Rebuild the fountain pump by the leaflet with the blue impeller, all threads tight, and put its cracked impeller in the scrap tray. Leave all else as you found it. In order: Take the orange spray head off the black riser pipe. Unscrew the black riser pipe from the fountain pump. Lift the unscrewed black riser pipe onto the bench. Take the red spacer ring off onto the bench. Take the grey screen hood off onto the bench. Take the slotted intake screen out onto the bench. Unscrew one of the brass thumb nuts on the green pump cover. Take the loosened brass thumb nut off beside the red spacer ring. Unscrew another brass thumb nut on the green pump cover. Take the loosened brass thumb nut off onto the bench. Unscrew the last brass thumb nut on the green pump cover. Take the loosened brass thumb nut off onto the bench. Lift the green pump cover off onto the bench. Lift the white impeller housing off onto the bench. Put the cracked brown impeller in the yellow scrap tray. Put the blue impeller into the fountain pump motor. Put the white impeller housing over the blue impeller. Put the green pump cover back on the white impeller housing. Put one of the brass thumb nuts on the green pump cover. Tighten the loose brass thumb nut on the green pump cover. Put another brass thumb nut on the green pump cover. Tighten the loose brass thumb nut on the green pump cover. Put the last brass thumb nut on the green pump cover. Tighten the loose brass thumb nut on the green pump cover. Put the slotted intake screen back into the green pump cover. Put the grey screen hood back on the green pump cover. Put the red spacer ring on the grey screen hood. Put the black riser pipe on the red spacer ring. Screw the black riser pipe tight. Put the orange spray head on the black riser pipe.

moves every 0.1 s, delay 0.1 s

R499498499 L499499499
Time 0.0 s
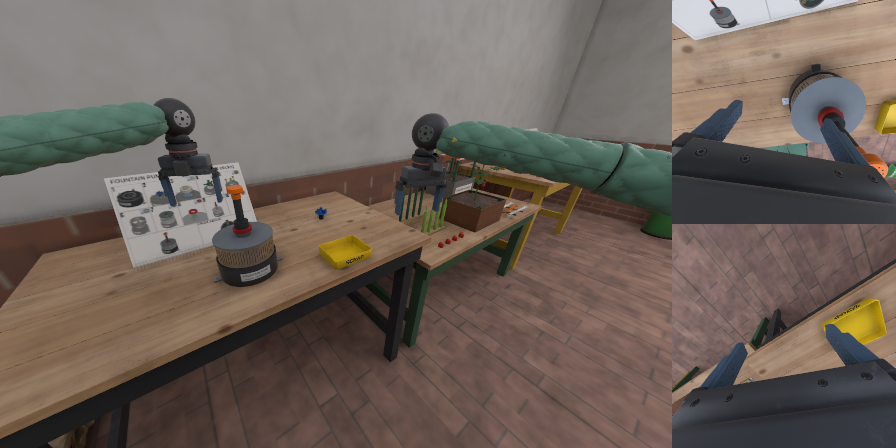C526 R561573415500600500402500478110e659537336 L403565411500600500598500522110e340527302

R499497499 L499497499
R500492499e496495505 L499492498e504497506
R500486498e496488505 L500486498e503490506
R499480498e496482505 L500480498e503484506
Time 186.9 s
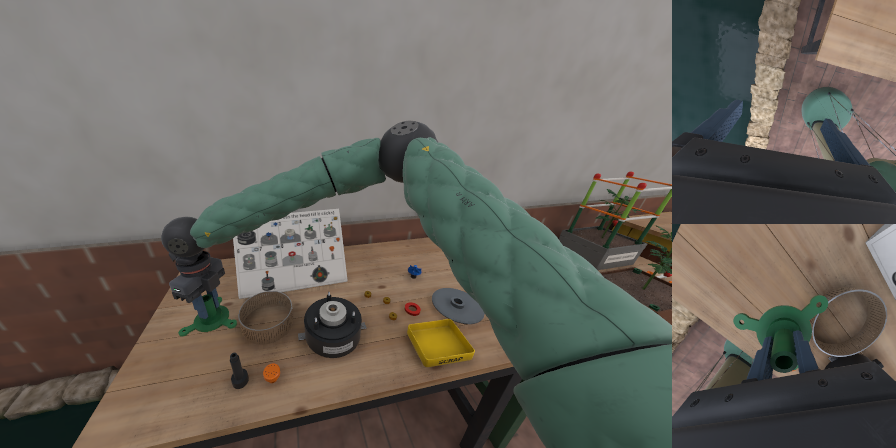C526 R418624366501600499530501595027e537524375 L345582280500600500598500522110e320575167

R479542494
R488538496
R497526499
R500515499
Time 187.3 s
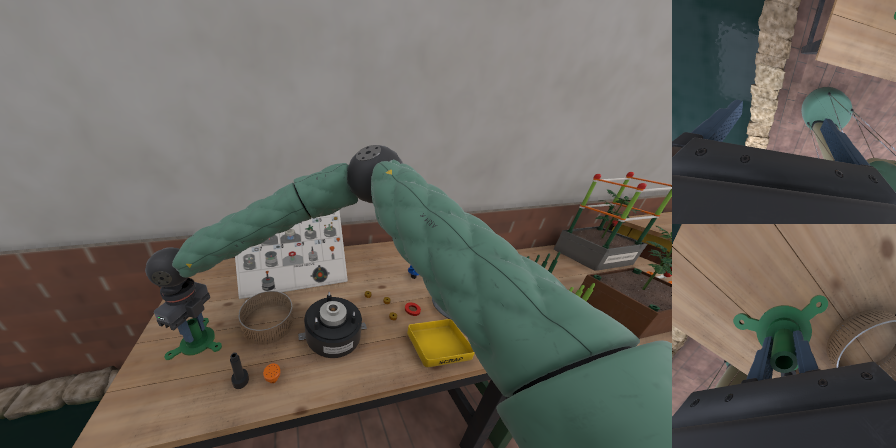C526 R409641364501600499530500595027e524535374 L345582280500600500598500522110e321575167

R501505500
R501502499
hold
hold
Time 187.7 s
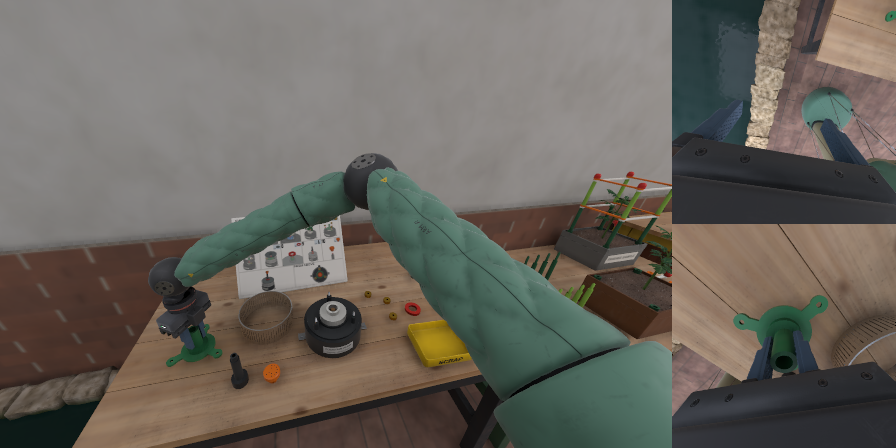C526 R408647363500600500530500595027e522538375 L345581280500600500598500522110e320575167

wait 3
R502498499
hold
R502498499
hold
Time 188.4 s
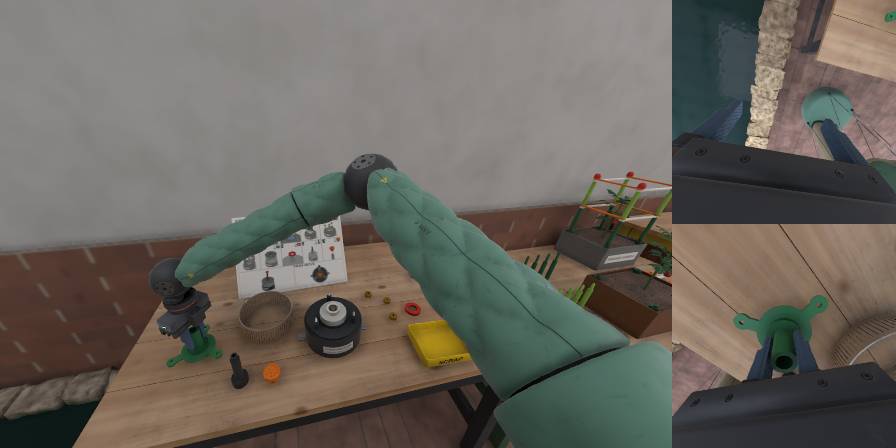C526 R408647363500600500530500595027e523538375 L345582280500600500598500522110e321575167

hold
R501510500
R501521500
R501523499
R501518499
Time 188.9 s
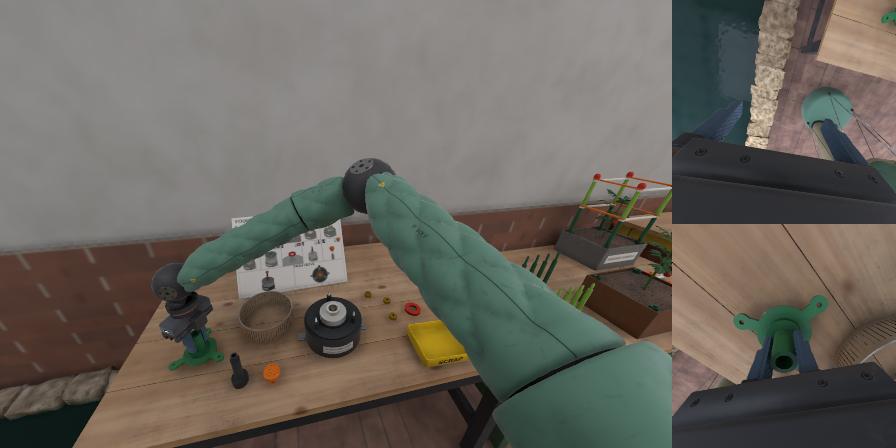C526 R408652364500600499530500595027e522541375 L345582280500600500598500522110e320575167

R501510498
R501502499
hold
hold
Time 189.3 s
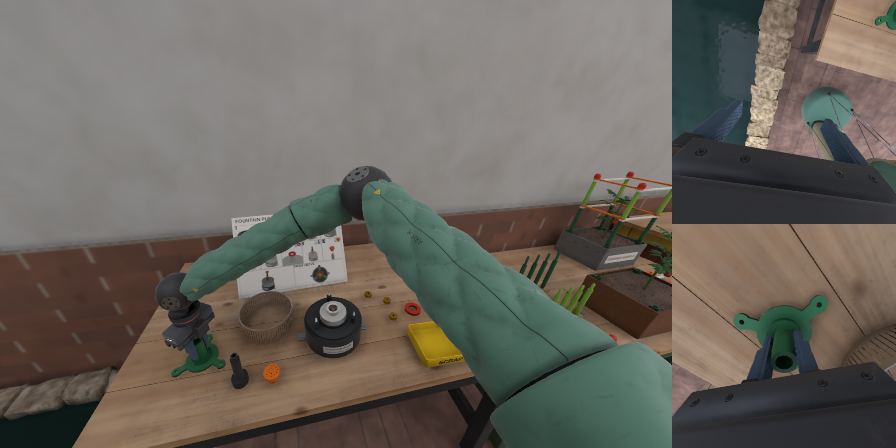C526 R408658363500600500530500595027e520545375 L345582280500600500598500522110e321575167

R501499499500500501519
hold
hold
hold
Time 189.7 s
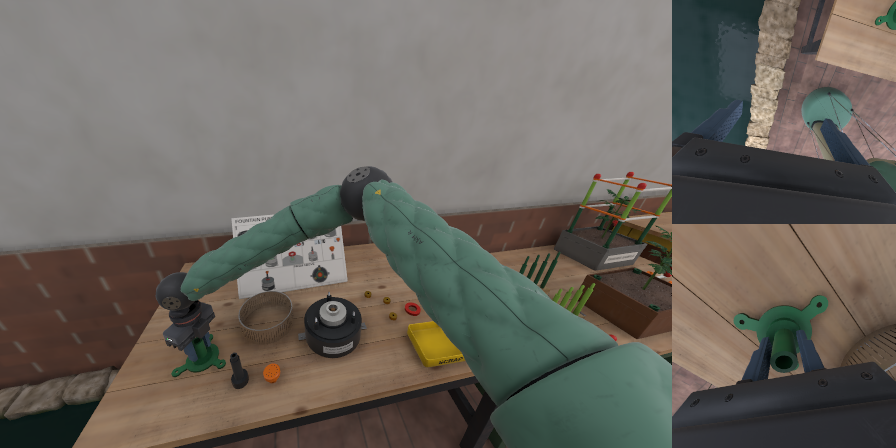C526 R408658363500600500530501595046e521545375 L345582280500600500598500522110e320575167

R501496500
R501484500
R502472499
R503463499e501481497
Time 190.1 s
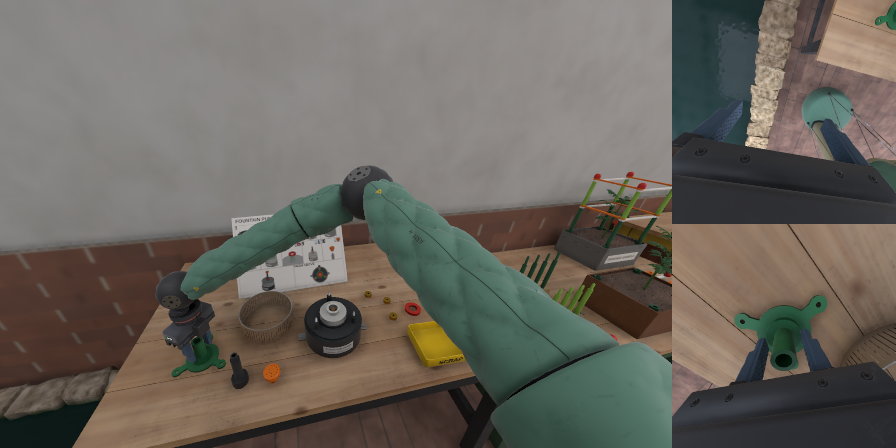C526 R408657363500600500530501595046e522543375 L345582280500600500598500522110e321575167

R508461500500500500510e505481498
R521464505e520483502
R536470508e531483504
R546476511
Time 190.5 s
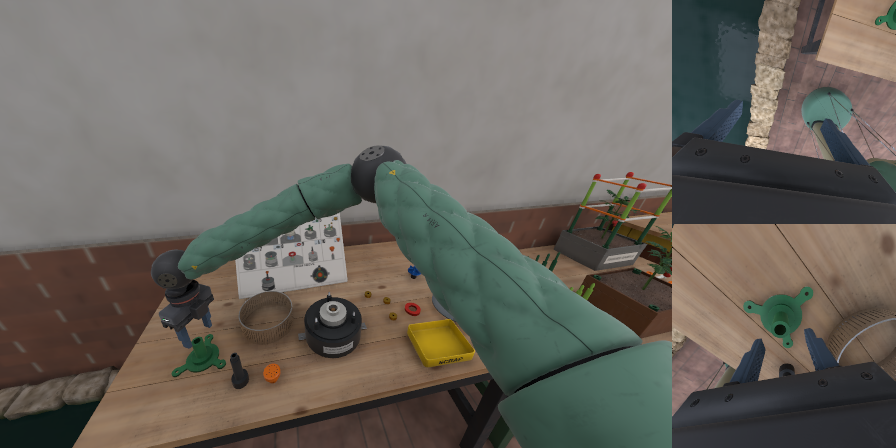C526 R412640364499600500530500595056e529533375 L345582280500600500598500522110e321575167

R549480511
R550485511
R551487511500500499500
R552490511
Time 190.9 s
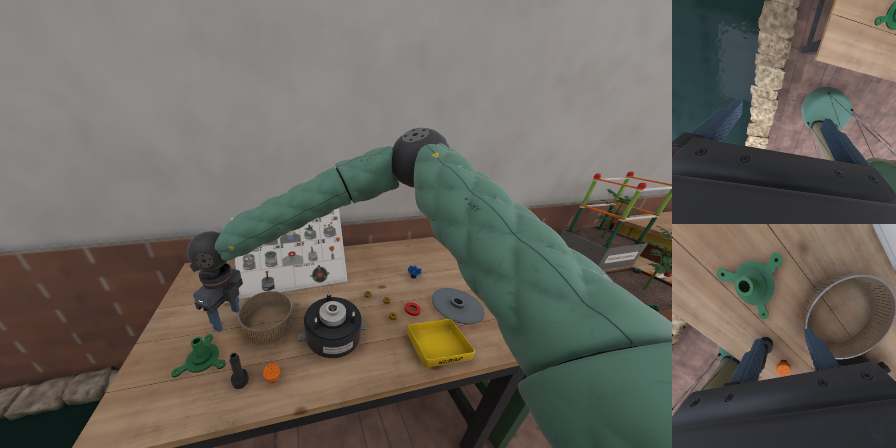C526 R432632369499600500530500595056e549526377 L345581280500600500598500522110e320575167

R552491511e544495499
R551493511e543495497
R551494511e544498496
R552496512e545501495
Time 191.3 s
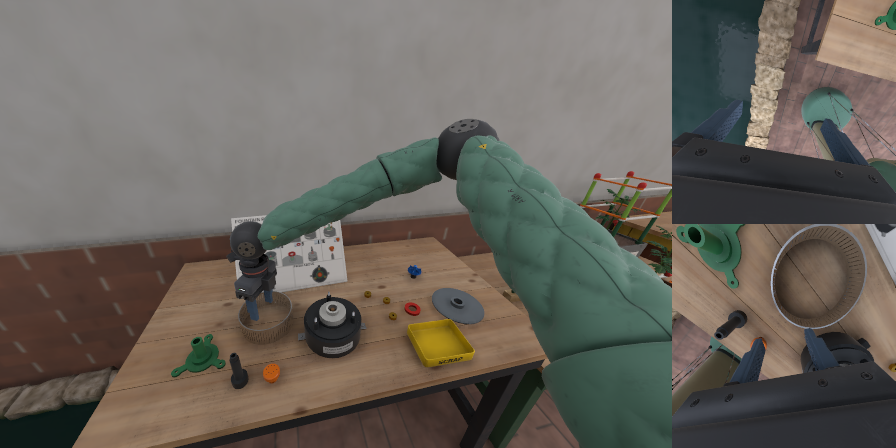C526 R454628375499600500530500595056e571522376 L345581280500600500598500522110e320575167

R552497512e545503494
R552500511e544503492
R553502511e544504490
R552506511e542508490
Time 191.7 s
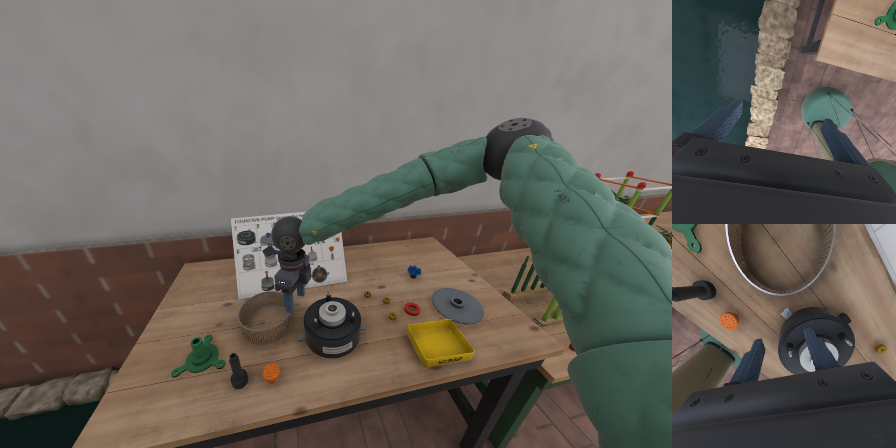C526 R477628380499600500530500595056e593522373 L344582280500600500598500522110e320575167

R548510511e537511491
R536517508e526513495
R524523505e512515500
R512521502
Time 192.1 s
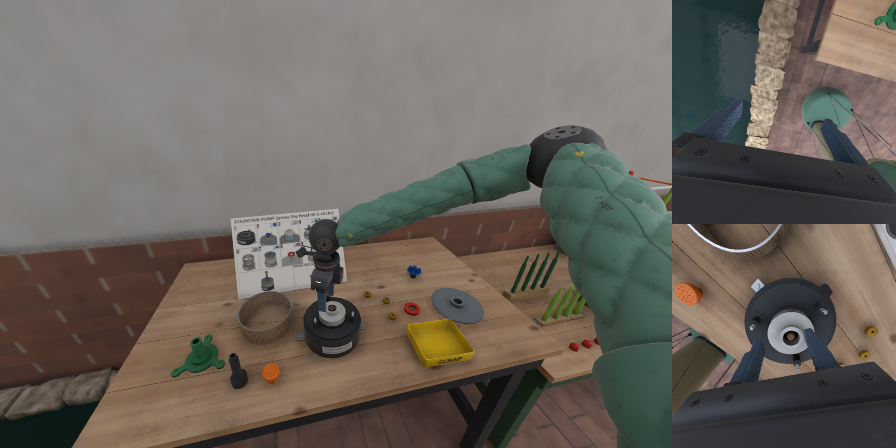C526 R496633385499600500530501595056e611525368 L344581280500600500598500522110e319575167

R504515500
R501508499
hold
R501499499
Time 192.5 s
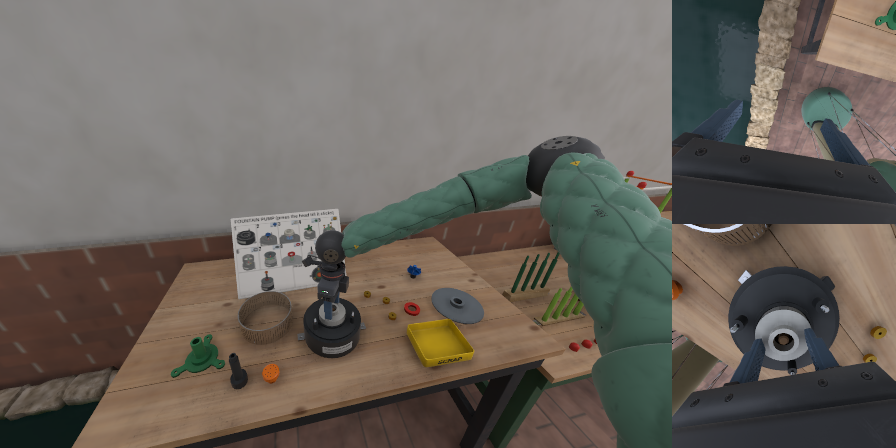C526 R499640386500600500530500595056e612529369 L344582280500600500598500522110e320575167

hold
hold
hold
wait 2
R501499499
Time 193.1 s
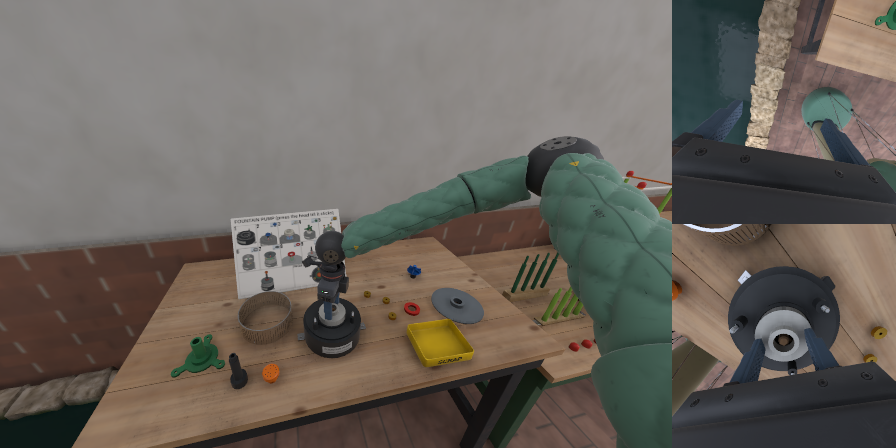C526 R499641386500600500530500595056e612529369 L344582280500600500598500522110e320575167

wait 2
R501499500500500500460
R501499500500500500460
R501499499500500500460
R501499499500500500460
R501499499
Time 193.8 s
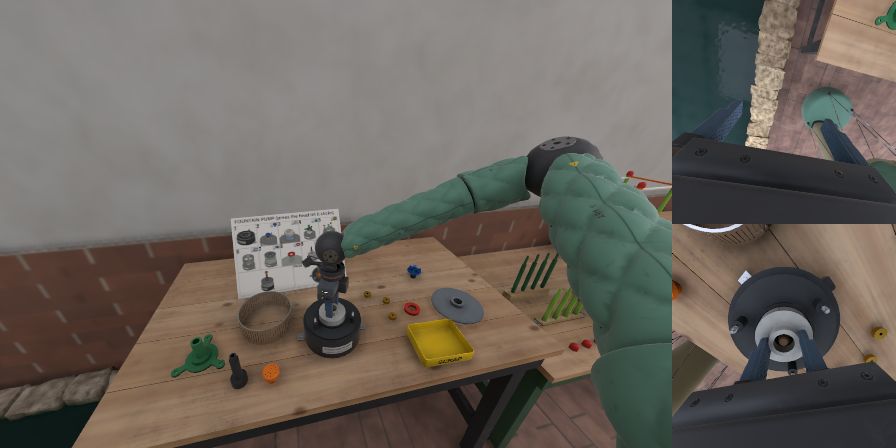C526 R499641386500600500530500595039e611529369 L344582280500600500598500522110e320575167

hold
R501494499
R501486499
R501477500
R502467500e504485494
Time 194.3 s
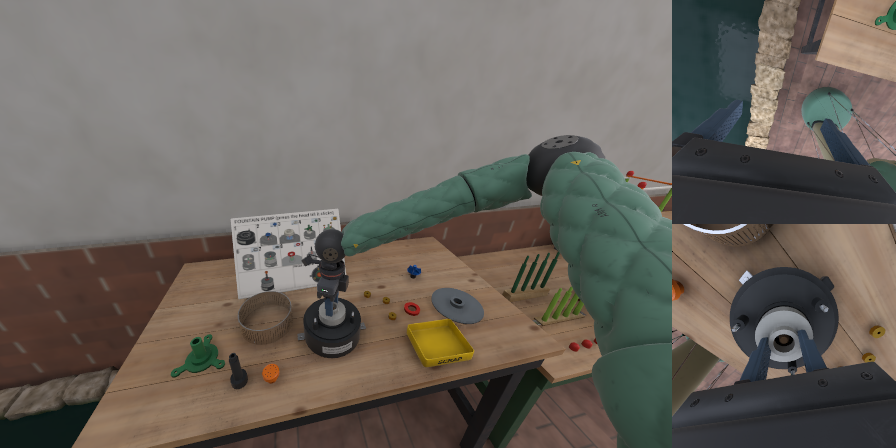C526 R499638386500600500530500595039e612528368 L344582280500600500598500522110e320575167

R507468506e506487493
R516477518e511495493
R524489529e515503494
R530499537e517508495
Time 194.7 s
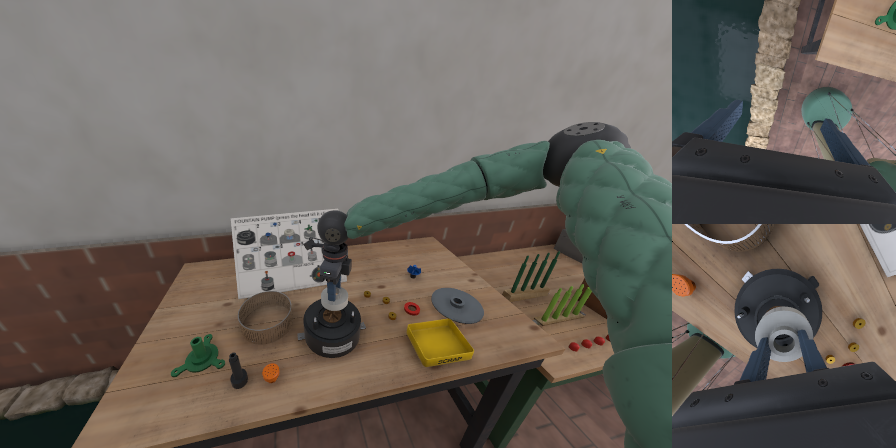C526 R502626390500600500530500595039e617523365 L344581280500600500598500522110e320575167

R532506539e514512497
R532510539e513513498
R531512537e509514500
R531514537e507515501
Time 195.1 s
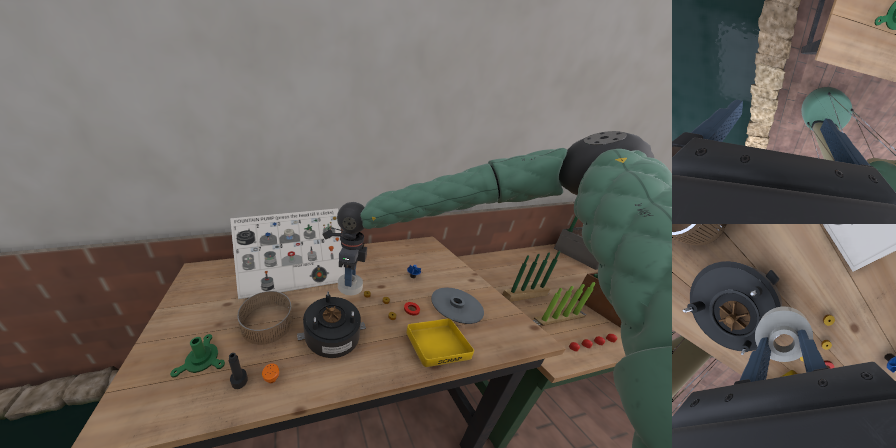C526 R515628406500600499530501595039e624527362 L344581280500600500598500522110e319575167

R531515536e504516502
R531517536e502516503
R530519535e500516504
R529520535e497517506
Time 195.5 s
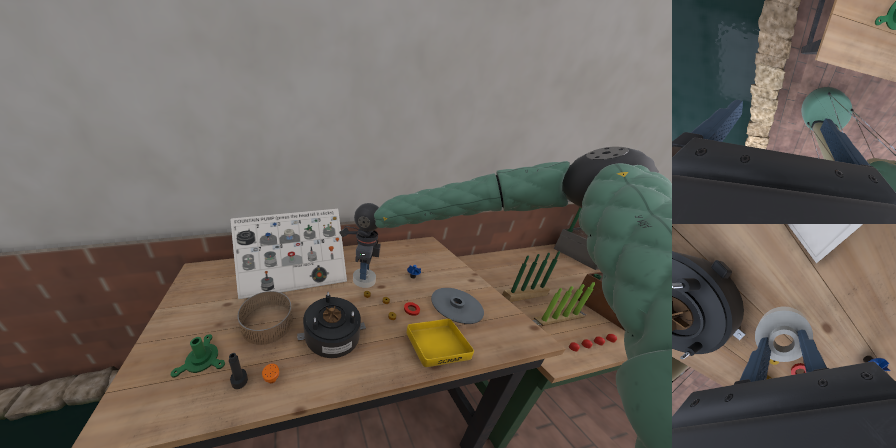C526 R528636423500600499530501595039e629534361 L344582280500600500598500522110e319576167

R528522534e497519506
R527524533e495519507
R523527527e493520508
R515526517e492519508
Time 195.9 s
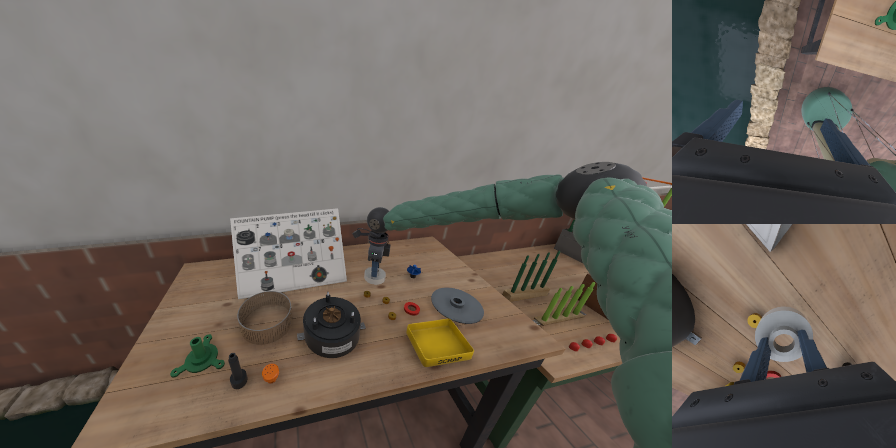C526 R540646439500600499530501595039e629541363 L344581280500600500598500522110e319576166

R508523508e492515507
R503517502e492510506
R501509500
R500504499
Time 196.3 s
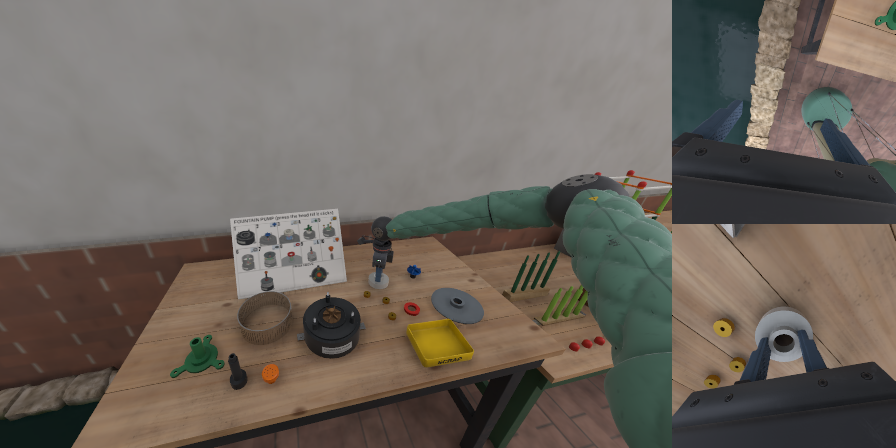C526 R544656443500600499530501595039e627547364 L344582280500600500598500522110e319576166

hold
hold
hold
R501499499500500501517
hold
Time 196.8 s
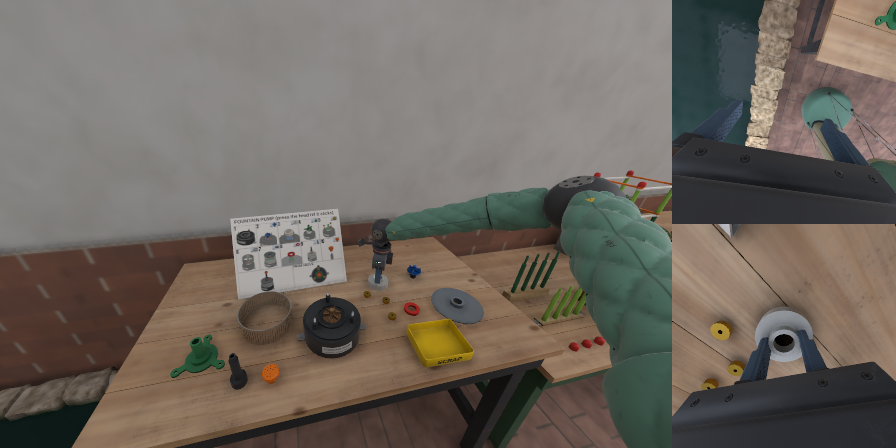C526 R544658444500600500530500595039e627547365 L344582280500600500598500522110e319576166

R501499499500500500500
R501499499
R501494499
R501484498
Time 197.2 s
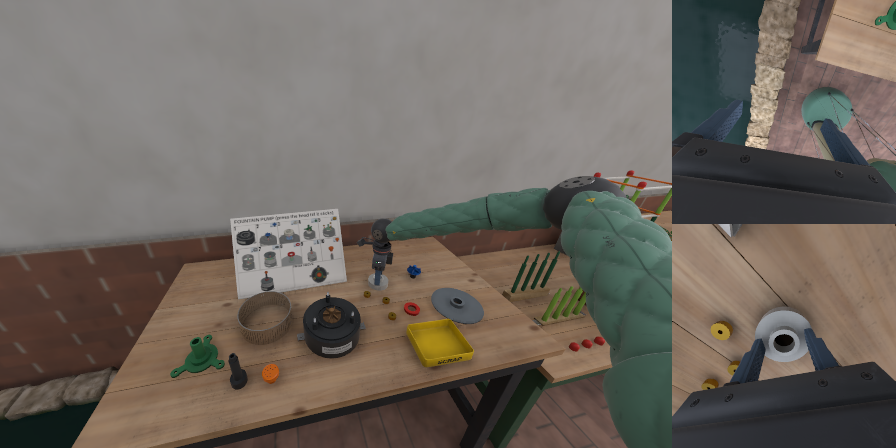C526 R544658444500600500530500595056e627547365 L344582280500600500598500522110e319576166

R495476492
R487472482
R480472473500500500476
R475475467e494483500
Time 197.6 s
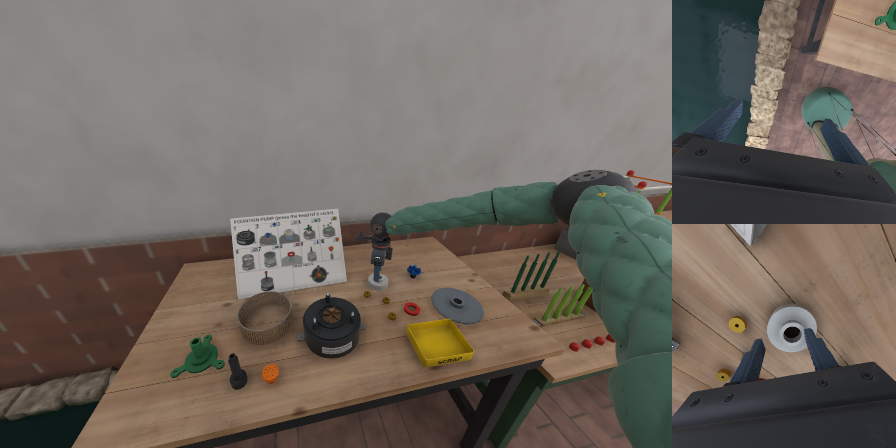C526 R541650440500600500530500595056e629543363 L344582280500600500598500522110e319576166

R473478465
R472480463
R473483462
R471483461
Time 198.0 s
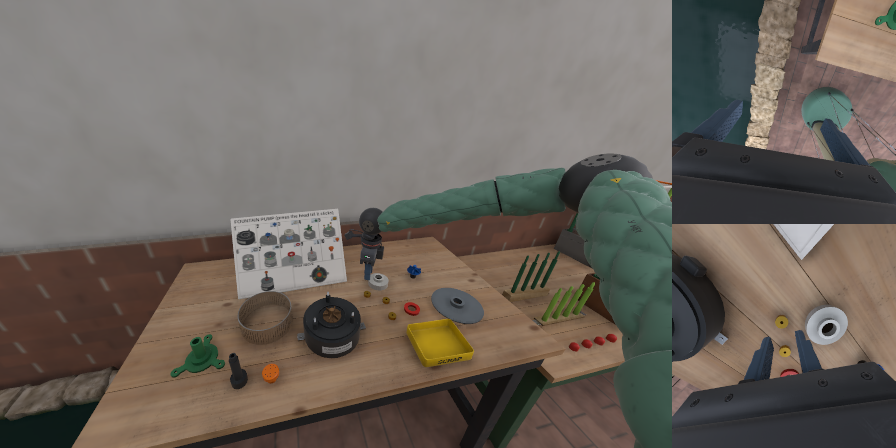C526 R530640425500600500530500595032e628536362 L344582280500600500598500522110e320576167

R471485461e486489505
R470487461e483488506
R470489461e482490507
R470491460e480492508
